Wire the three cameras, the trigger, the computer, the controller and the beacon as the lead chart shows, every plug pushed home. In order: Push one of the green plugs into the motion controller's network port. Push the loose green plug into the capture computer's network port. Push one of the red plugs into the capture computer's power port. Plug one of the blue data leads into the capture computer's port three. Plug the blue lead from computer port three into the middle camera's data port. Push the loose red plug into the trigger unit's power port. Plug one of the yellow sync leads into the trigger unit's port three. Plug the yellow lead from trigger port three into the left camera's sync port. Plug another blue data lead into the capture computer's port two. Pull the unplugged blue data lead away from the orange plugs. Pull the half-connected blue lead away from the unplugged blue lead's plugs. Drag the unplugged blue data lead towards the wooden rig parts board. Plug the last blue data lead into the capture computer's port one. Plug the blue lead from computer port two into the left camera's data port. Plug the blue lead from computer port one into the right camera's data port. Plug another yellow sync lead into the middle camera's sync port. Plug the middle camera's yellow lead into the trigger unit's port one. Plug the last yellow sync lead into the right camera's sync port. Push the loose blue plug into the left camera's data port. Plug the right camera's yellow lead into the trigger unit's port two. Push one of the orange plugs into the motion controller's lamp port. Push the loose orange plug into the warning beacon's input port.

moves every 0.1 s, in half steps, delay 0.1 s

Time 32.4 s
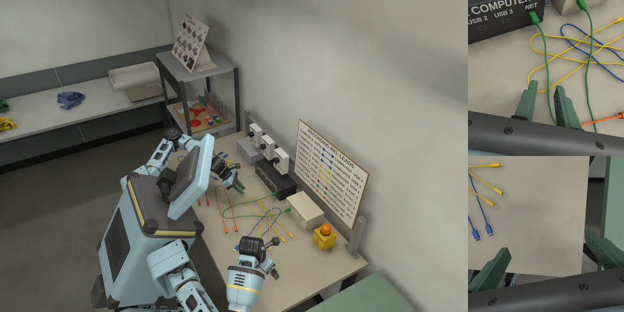C538 R518783428526594523566500425110e480764351 L496807559562577483473500404026e401753614

L432498500500538500500
L429500500500538500500
L429500500500538500500
L429500500498538501500
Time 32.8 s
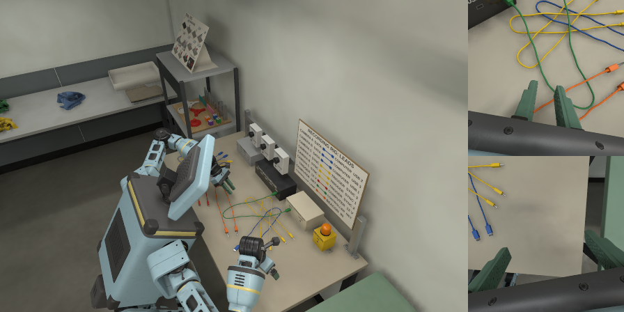C538 R519782428526594523566500425110e481764351 L480807560555576467448500415026e384757617

L429500500498538501500
L429502503501538502500
L429502503501538502500
L428500501500538500500
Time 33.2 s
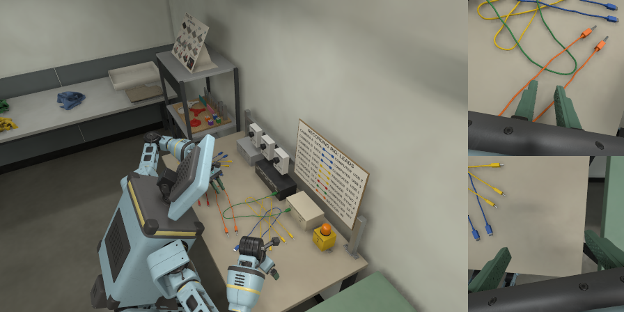C538 R519782428526594523566500425110e481764351 L465807560543577453426500432026e371762617

L428500501500538500500
L426502502500538500500
L424504504500538500500
L420518502501532502500
